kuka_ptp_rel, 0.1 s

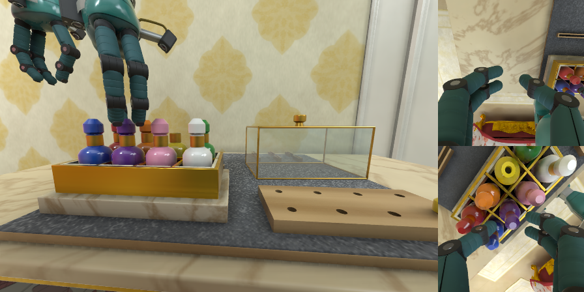R joints 151 18 -89 81 -56 86 46, 370 153 931, -5 -8 -100, -70 -71 9, 38, tips 0 -28 145, 12 27 147, -12 27 146. L joints 145 98 -89 99 -67 106 -56, 465 373 1021, 1 -1 -100, 0 -100 1, 22, tips 0 20 145, 12 -19 146, -12 -19 147. Torso joints 337. Base. Head 5 8. Camera 182 8 918, 99 9 -14, 9 -100 0

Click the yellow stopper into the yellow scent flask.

R: PTP_REL {A1 0.65, A2 0.43, A3 0.56, A4 -0.38, A5 0.58, A6 1.01, A7 -0.26}
R: GRIP(39.4)
L: GRIP(22.2)
